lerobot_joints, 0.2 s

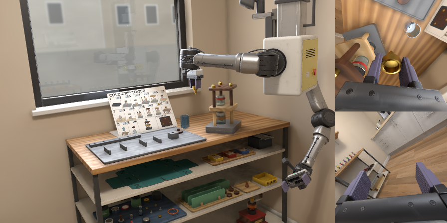R joints -29 -6 -57 58 -60 44 -129, -97 238 681, -7 100 5, 85 8 -52, 94. L joints 96 14 -95 80 96 -87 -39, 573 11 1083, 0 0 -100, 97 -25 0, 37. Torso joints 451. Base. Camera -512 1635 1344, 62 -76 -21, -78 -62 -6
{"right_j1.pos": -28.6, "right_j2.pos": -5.7, "right_j3.pos": -57.5, "right_j4.pos": 57.5, "right_j5.pos": -59.8, "right_j6.pos": 44.3, "right_j7.pos": -129.4, "right_grip.pos": 100, "left_j1.pos": 96.1, "left_j2.pos": 13.9, "left_j3.pos": -95.0, "left_j4.pos": 79.8, "left_j5.pos": 96.4, "left_j6.pos": -87.4, "left_j7.pos": -38.8, "left_grip.pos": 39, "t1.pos": 451.2, "forward.pos": 0.0, "left.pos": 0.0, "turn_left.pos": 0.0}

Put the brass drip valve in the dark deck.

{"right_j1.pos": -28.7, "right_j2.pos": -5.5, "right_j3.pos": -57.7, "right_j4.pos": 58.1, "right_j5.pos": -60.0, "right_j6.pos": 43.9, "right_j7.pos": -129.1, "right_grip.pos": 100, "left_j1.pos": 99.4, "left_j2.pos": 12.4, "left_j3.pos": -94.0, "left_j4.pos": 83.8, "left_j5.pos": 99.8, "left_j6.pos": -88.9, "left_j7.pos": -31.9, "left_grip.pos": 0, "t1.pos": 449.5, "forward.pos": 0.2, "left.pos": -0.1, "turn_left.pos": 0.0}
